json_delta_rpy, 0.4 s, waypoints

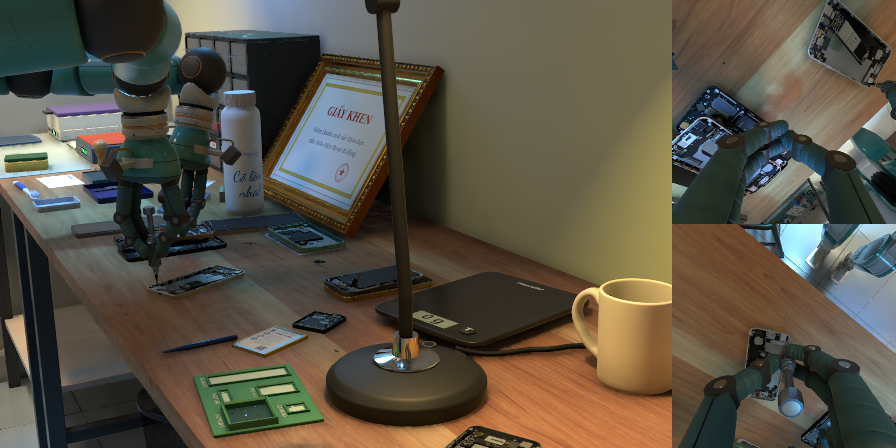R 481 -71 64, 1 0 -100, -63 78 -1, 4, tips 0 -11 145, 12 10 146, -12 11 146. L 552 70 52, -28 -13 -95, -70 -65 29, 0, tips 0 5 145, 12 -3 147, -12 -5 146. Base. Camera 172 -1256 391, 43 87 -25, 90 -45 -2

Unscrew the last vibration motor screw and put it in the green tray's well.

{"right": {"rotation": {"roll": -0.1, "pitch": 0.1, "yaw": -0.1}, "grip": 0.00, "thumb": {"thumb_x": 0.0, "thumb_y": 20.7, "thumb_z": -10.8}, "index": {"index_x": 0.0, "index_y": -14.1, "index_z": -6.2}, "middle": {"middle_x": 0.0, "middle_y": -17.9, "middle_z": -8.0}}, "left": {"position": {"x": 0.2, "y": -0.9, "z": 0.5}, "thumb": {"thumb_x": 0.0, "thumb_y": -2.2, "thumb_z": -0.4}, "index": {"index_x": 0.0, "index_y": 2.1, "index_z": -0.6}, "middle": {"middle_x": 0.0, "middle_y": 1.1, "middle_z": -0.7}}, "base": {"forward": 0.5, "left": 0.0, "turn_left": 0.0}}
